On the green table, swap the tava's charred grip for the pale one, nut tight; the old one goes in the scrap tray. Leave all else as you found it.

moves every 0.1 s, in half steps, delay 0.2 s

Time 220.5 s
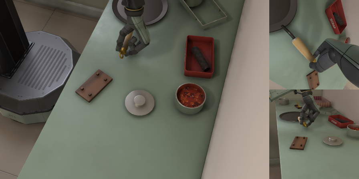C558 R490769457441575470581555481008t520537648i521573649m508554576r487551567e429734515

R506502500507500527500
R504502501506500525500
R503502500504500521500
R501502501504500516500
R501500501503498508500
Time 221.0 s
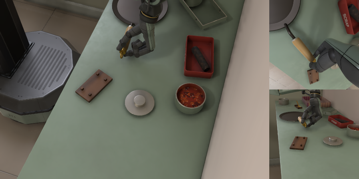C558 R491769457420555475559580486008t520537648i521573650m508554576r487551567e442718511

hold
hold
hold
hold
hold
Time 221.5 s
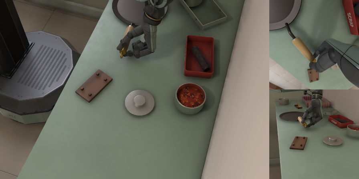C558 R491769457417551475554583488008t520537648i521573650m508554576r487551567e446711510

hold
R499496501
hold
R500498500
hold
Rt501518494i503482494
Rt500506498i501494498
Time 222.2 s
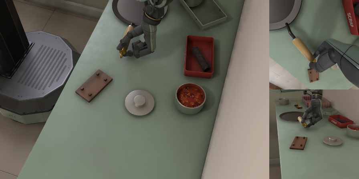C558 R491769457417551475555583488008t520537648i521573650m508554576r487551567e446711510

Rt500499500i500501500
R500498500500502500500
Rt500499500
R500500500500500500500t500499500i500500499
Rt500497500i499502500
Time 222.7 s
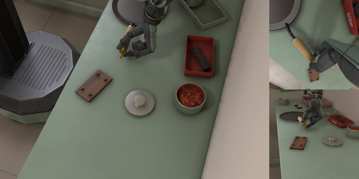C558 R491769457417551476554583487011t520536648i521576650m508554576r487551567e446711510

Rt500494500i499506500m500498503r500499503
Ri499506500m500499504r500497507
Rm500499509r500498509
Rm500501506r500499507
R500500500499500499500m500500503r500500505
R500498500497500492500m500500503
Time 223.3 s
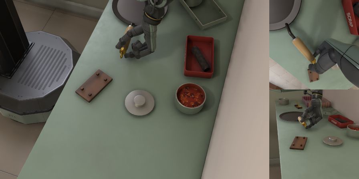C558 R491769457417551476555583487019t520530648i520582650m508553579r487549572e446711510

R499496501497500483500r500500502
R496496501497500477500
R494496500494500475500m500500503
R494498500493500473500
R496498501494500472500
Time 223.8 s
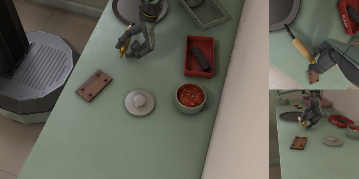C558 R491769457424559474564576486020t520529648i520583650m508553586r487549579e441720511

R494496500494500469500m500500501
R493496501493500465500
R493496501492500460500
R492496500489500455500
R490498501489502449500
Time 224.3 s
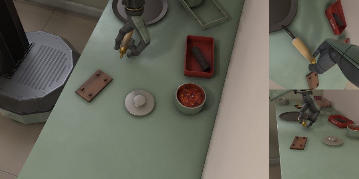C558 R491768457442576470581555482020t520529648i520583650m508552589r487549580e427736516

R489500503489500446500
R487500501489500443500
R487502501489500443500
R487502501487500445500
R490504501489500446500
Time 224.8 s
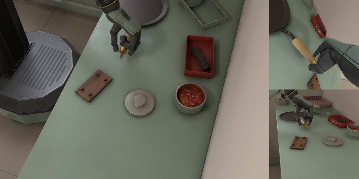C558 R490768457487591460597505478020t520529648i520583650m508552589r487549580e404753525

R493506501489500449500
R493506501489500452500
R493508501489500452500
R493508501489500452500
R493510501490500459500
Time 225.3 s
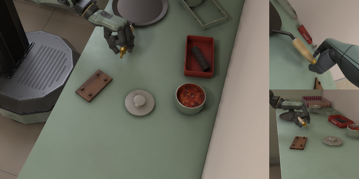C558 R489768457530582450588456480020t520529648i520583650m508552589r487549580e381761539

R496508499493500470500
R497508497496500482500
R499506499499502490500
hold
R500502500500500500500
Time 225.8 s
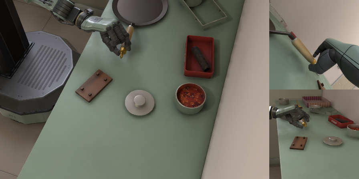C558 R489768457553564445570430485020t520529648i520583650m508552589r487549580e372763547

hold
R501500499
hold
Rt500502500i500498500
Rt500504500i501496500
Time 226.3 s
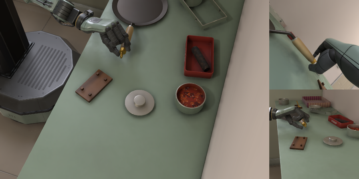C558 R488768457554563444567428484020t520529648i520583650m508552589r487549580e371763547

hold
Rt499503500i500496500
Rt500503500i500497500
Ri500497500
Rt500498500i500496500
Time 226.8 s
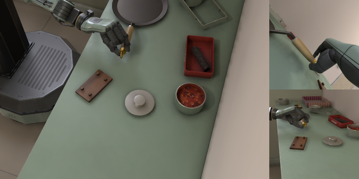C558 R489768457554563444568428484014t520533648i521579650m508552589r487549580e371763547

hold
R503500500501500504500i501496500
R503500500503500511500t501508499i501494498m500500499r500500499
R504498501504500521500t501518496i502485495m500500496r500500496
R506496500506500534500t502525492i503478491
R507494499508500542500i504478492m500500496r500500496
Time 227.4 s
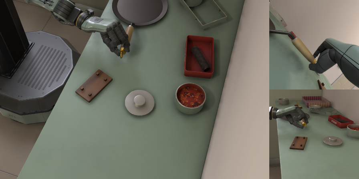C558 R489768457553565445569430484013t519532648i521575650m508552589r487549580e372763546

R507494499510500547500t503523493i504478492m500500496r500500497
R507494499510500547500t502523493m500500496r500500497
R508494497511502548500m500500496r500501497
R510496499513500552500m500500496r500501497
R510498499514500554500
